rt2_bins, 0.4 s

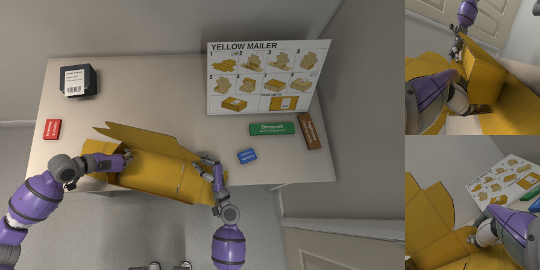R 560 -175 848, 51 83 -20, 84 -45 30, 0, tips 16 40 124, 21 53 126, 4 50 122, -12 48 120. L 581 99 837, 56 -11 -82, 20 98 0, 4, tips 15 -40 122, 21 -57 125, 4 -59 125, -13 -54 122. Base. Camera 369 -189 1721, 32 -1 -95, 0 -100 1

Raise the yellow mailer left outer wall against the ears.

0 128 128 128 128 128 128 255 128 128 128 128 128 128 128 128 128 128 128 128 128 128 128 128 128 128 255 130 112 121 127 138 124 128 133 126 128 128 128 128 128 128
